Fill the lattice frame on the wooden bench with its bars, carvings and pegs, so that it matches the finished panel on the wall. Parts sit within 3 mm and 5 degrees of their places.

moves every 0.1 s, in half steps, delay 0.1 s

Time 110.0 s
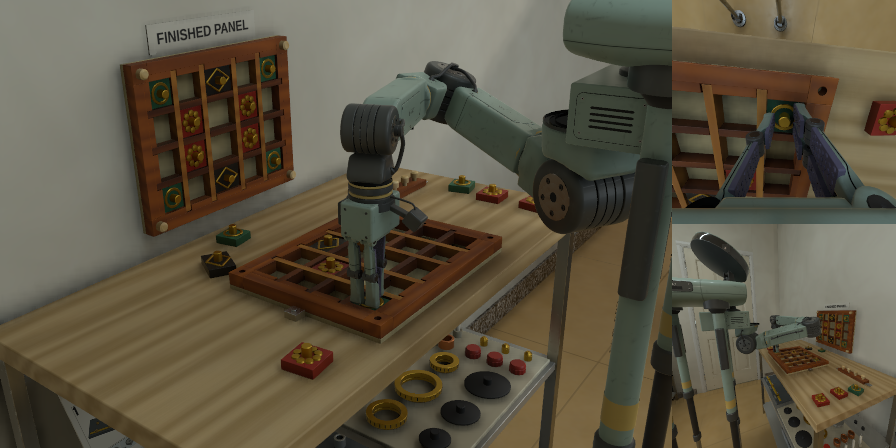C522 R509623493499600500446499416024e546568576

hold
R500490500
R498478498
R492464490
R484460478
R470472459
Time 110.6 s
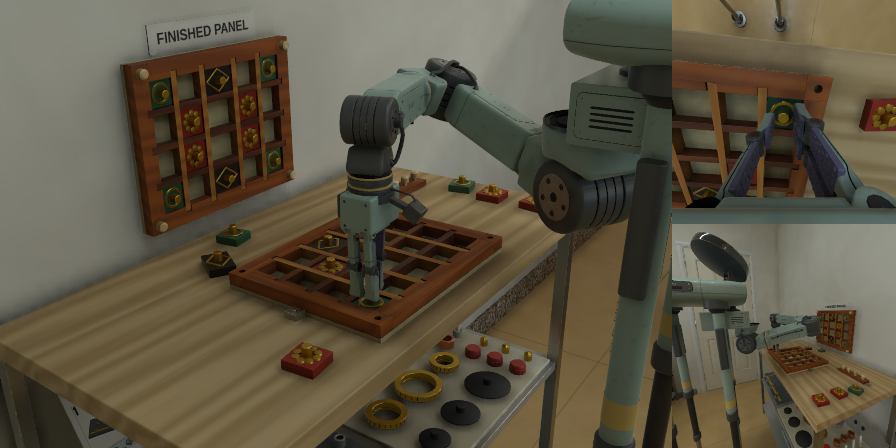C522 R509619492499600500446499416024e546566575

R459486444
R448498429500498498500
R441500422
R440500417
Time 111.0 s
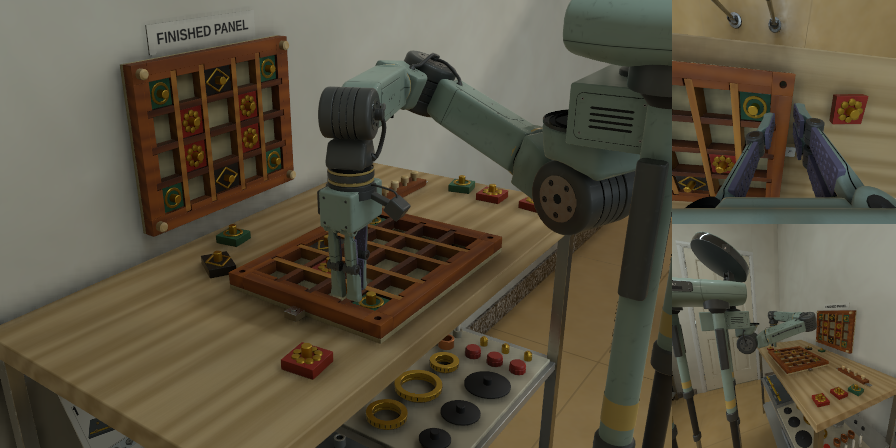C522 R501615482500600500447500415024e534562565

R442502420500498502500
R451508432
R464516449
R476518468
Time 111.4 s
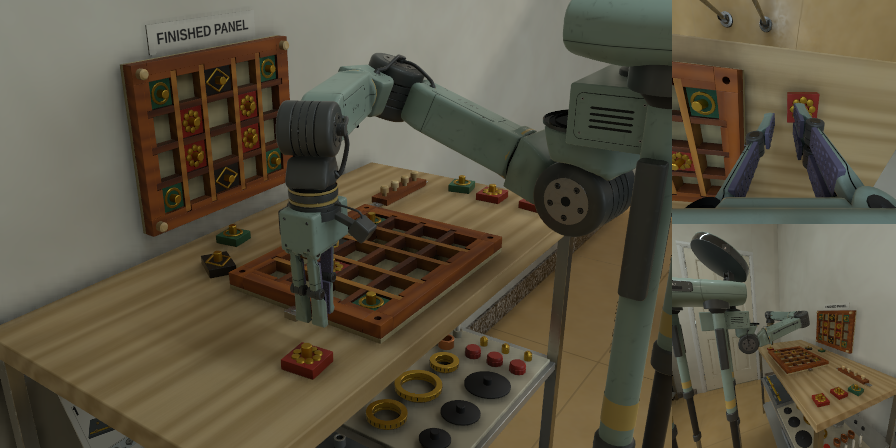C522 R490616466501600501448501415024e520560550

R487518483
R495510495
R498504500
hold
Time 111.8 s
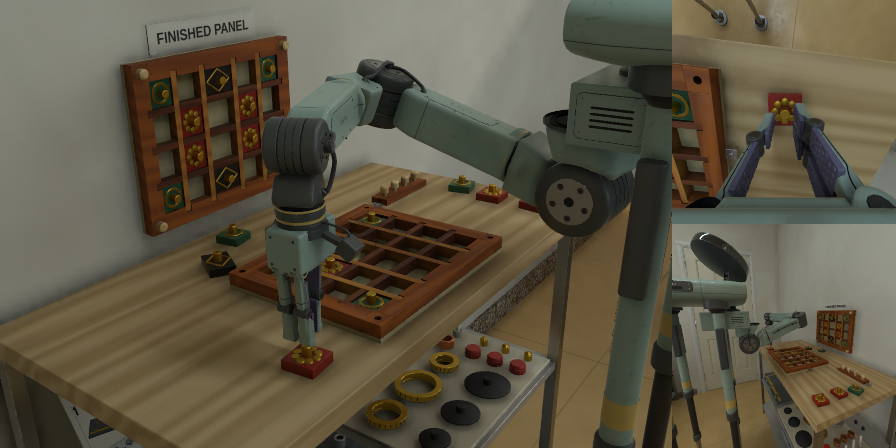C522 R486619461500600500448500415024e516561546

hold
R500512500
R498524500
R500530500
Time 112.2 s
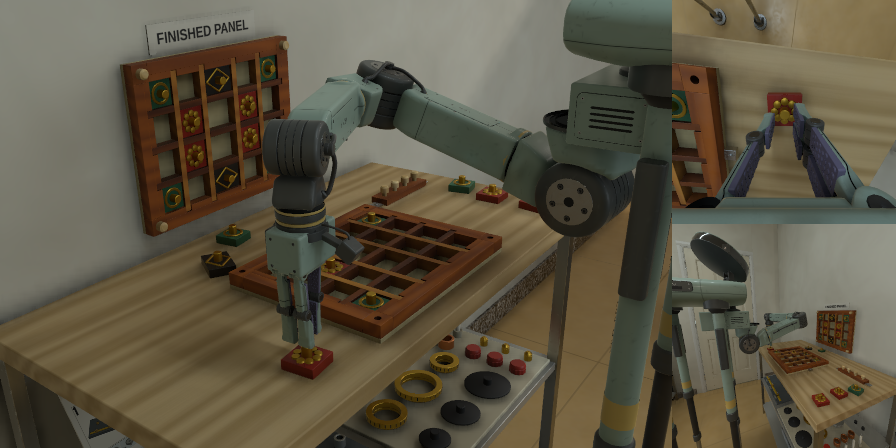C522 R486621461500600500448500415024e516562546

R500526500
R500514500
hold
hold
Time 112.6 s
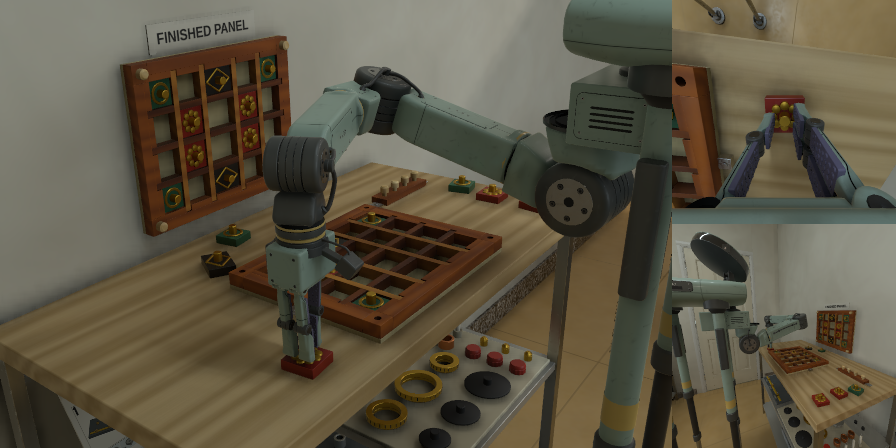C522 R486625461500600500448500415023e515564547

R500500500500500500476
hold
hold
hold
hold
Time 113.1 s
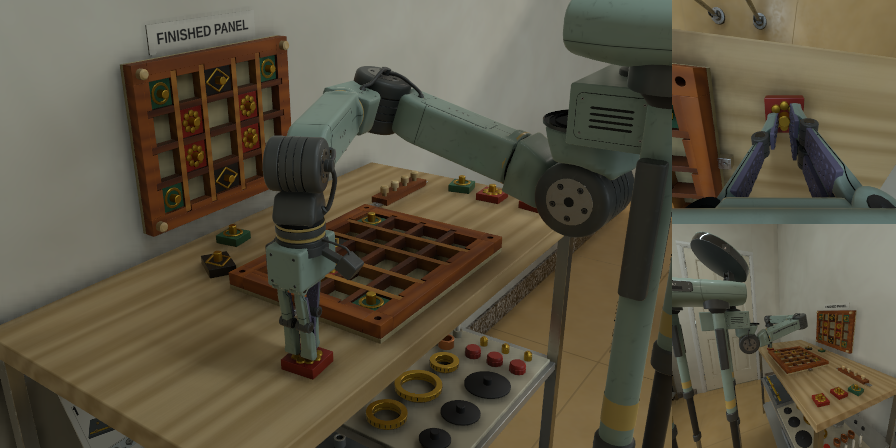C522 R486625461500600500448500415014e515564546

hold
hold
hold
hold
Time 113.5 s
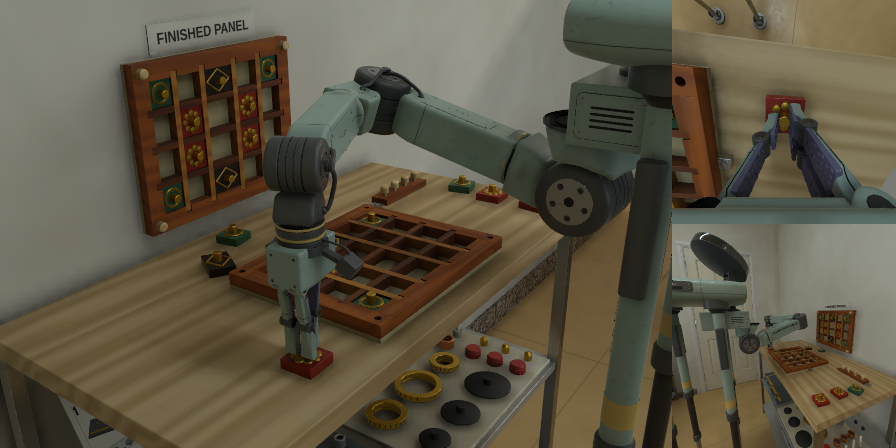C522 R486625461500600500448500415012e515564546

hold
R500488500
R500474500
R502454502
R504444509
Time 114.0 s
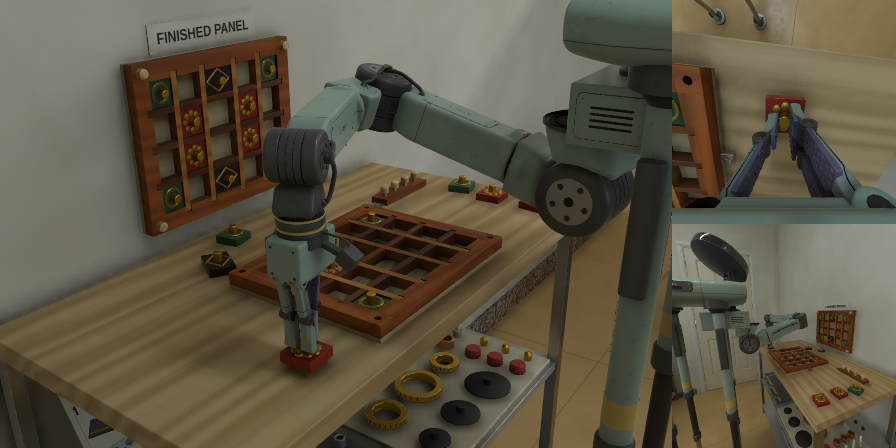C522 R486622461500600500448500415012e516563546

R510448527
R517464545500502500500
R526484567500504500500
R533494585500506500500
